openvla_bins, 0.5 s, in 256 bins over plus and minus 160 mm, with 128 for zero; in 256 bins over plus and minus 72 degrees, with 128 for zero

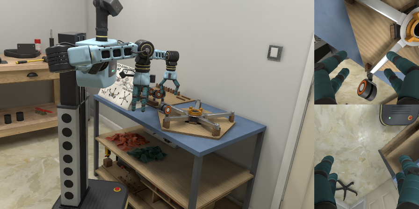R -68 -5 1094, -7 95 31, 7 -31 95, 112, tips 19 -66 131, 19 66 131, -19 66 131, -19 -66 131. L 73 -81 1677, -8 96 27, 98 12 -13, 68, tips 18 42 131, 19 -42 131, -19 -42 131, -19 42 131. Base. Camera 1398, 7 -95 -31

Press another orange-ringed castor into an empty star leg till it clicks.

128 128 128 128 128 128 255 128 128 128 128 128 128 128 128 128 128 128 128 114 92 236 135 61 106 158 128 128 128 128 128 128 128 128 128 128 128 128 128 128 128
